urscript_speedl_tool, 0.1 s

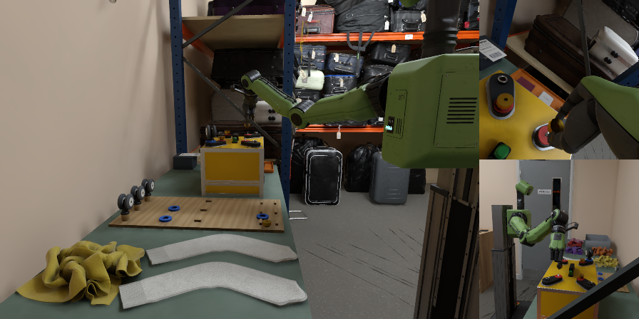R 35 119 1407, -1 100 0, 0 0 100, 11, tips 16 29 124, 15 64 125, 7 45 62, -10 43 56. Base. Camera 391, 0 20 98, 100 0 0

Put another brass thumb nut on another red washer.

speedl(in_tool([0.000, 0.000, 0.000, 0.00, 0.00, 0.00]), a=5)
rq_move(255)
set_thumb([0.000, 0.000, 0.000])
set_index([0.000, 0.000, 0.000])
set_middle([0.000, 0.000, 0.000])
set_ring([0.000, 0.000, 0.000])
set_base([0.000, 0.000, 0.00])
